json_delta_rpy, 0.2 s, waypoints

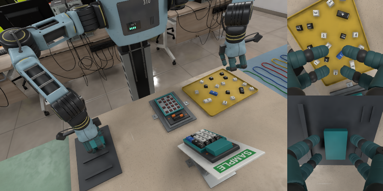R 471 -379 30, -1 0 -100, -100 -3 1, 48, tips 19 -32 131, 19 32 131, -19 32 131, -19 -32 131. L 470 247 131, 7 16 -98, 93 -37 0, 17, tips 19 17 109, 19 -16 109, -19 -16 109, -19 16 109. Base. Camera 817 -248 543, -67 18 -72, 39 91 -13

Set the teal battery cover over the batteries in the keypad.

{"right": {"position": {"x": 0.0, "y": 0.0, "z": -6.0}, "thumb": {"thumb_x": 0.0, "thumb_y": -0.2, "thumb_z": 0.0}, "index": {"index_x": 0.0, "index_y": 0.4, "index_z": 0.0}, "middle": {"middle_x": 0.0, "middle_y": 0.4, "middle_z": 0.0}, "ring": {"ring_x": 0.0, "ring_y": -0.4, "ring_z": 0.0}}, "left": {"position": {"x": -0.4, "y": -0.1, "z": 0.4}, "rotation": {"roll": 0.0, "pitch": -0.1, "yaw": 0.0}, "thumb": {"thumb_x": 0.0, "thumb_y": 0.3, "thumb_z": 0.0}, "index": {"index_x": 0.0, "index_y": -0.3, "index_z": 0.2}, "middle": {"middle_x": 0.0, "middle_y": -0.3, "middle_z": 0.2}, "ring": {"ring_x": 0.0, "ring_y": 0.3, "ring_z": 0.2}}, "base": {"forward": 0.2, "left": 0.0, "turn_left": 0.0}}
